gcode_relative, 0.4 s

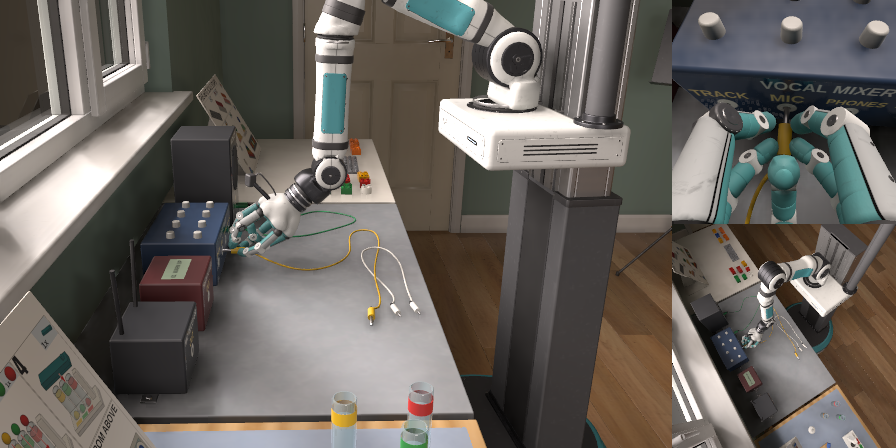R 616 -3 786, 75 -2 -67, -56 -57 -60, 24, tips 0 -26 147, 23 -8 147, 8 10 145, 12 -17 93, -12 -4 145. Base. Camera 625 1409 1357, -14 -93 -35, -99 14 1

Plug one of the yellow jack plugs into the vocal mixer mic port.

G91 G1 X6.8 Y-0.4 Z1.3 A0.0 B0.0 C0.0 S8.7
